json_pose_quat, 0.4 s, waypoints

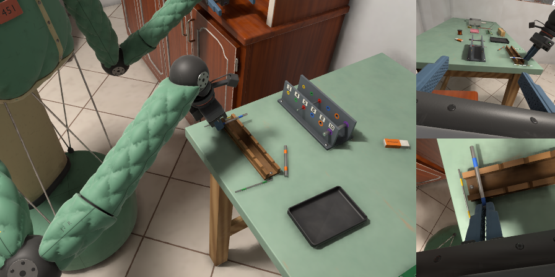R 649 48 830, 24 29 -93, 77 -63 0, 4. L 552 456 951, 72 -69 -7, -69 -71 -12, 110. Camera 878 -601 1526, -25 63 -74, 93 37 0
{"right": {"position": [0.649, 0.048, 0.830], "rotation": [0.081, -0.887, -0.420, -0.173], "gripper": 0.004}, "left": {"position": [0.552, 0.456, 0.951], "rotation": [0.214, 0.662, -0.313, 0.647], "gripper": 0.110}}

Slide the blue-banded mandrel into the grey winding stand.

{"right": {"position": [0.684, 0.052, 0.860], "rotation": [0.081, -0.887, -0.420, -0.174], "gripper": 0.000}}
